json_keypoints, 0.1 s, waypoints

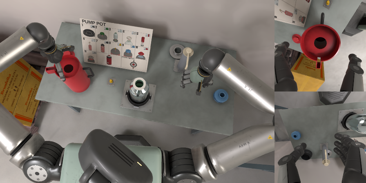R 443 -332 332, 0 0 -100, 15 99 0, 79, tips 0 -49 145, 23 48 147, 0 47 146, -23 47 147. L 538 322 291, 1 0 -100, -98 -21 -1, 126, tips 0 89 137, 23 -87 139, 0 -87 139, -23 -87 139. Base. Camera 112 -74 1225, 30 1 -95, 4 -100 0
{"right": {"points": [443.0, -331.9, 452.0, 435.7, -381.1, 332.2, 450.0, -283.5, 331.8], "thumb": [0.0, -49.1, 145.3], "index": [23.0, 47.6, 146.8], "middle": [0.0, 47.3, 146.4], "ring": [-23.0, 46.7, 146.5]}, "left": {"points": [536.0, 322.1, 410.7, 466.2, 306.3, 289.9, 609.0, 336.8, 291.6], "thumb": [0.0, 88.7, 137.1], "index": [23.0, -87.0, 138.6], "middle": [0.0, -87.0, 138.6], "ring": [-23.0, -87.0, 138.6]}, "base": [0.0, 0.0, 0.000]}

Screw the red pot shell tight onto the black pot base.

{"right": {"points": [444.1, -332.5, 451.9, 436.8, -381.7, 332.1, 451.1, -284.4, 331.7], "thumb": [0.0, -49.0, 145.3], "index": [23.0, 47.5, 146.8], "middle": [0.0, 47.7, 146.5], "ring": [-23.0, 47.7, 147.2]}, "left": {"points": [536.5, 318.2, 399.3, 466.5, 302.4, 278.4, 609.4, 332.9, 280.1], "thumb": [0.0, 89.1, 136.8], "index": [23.0, -86.9, 138.1], "middle": [0.0, -86.9, 138.1], "ring": [-23.0, -86.9, 138.1]}, "base": [0.0, 0.4, 0.000]}
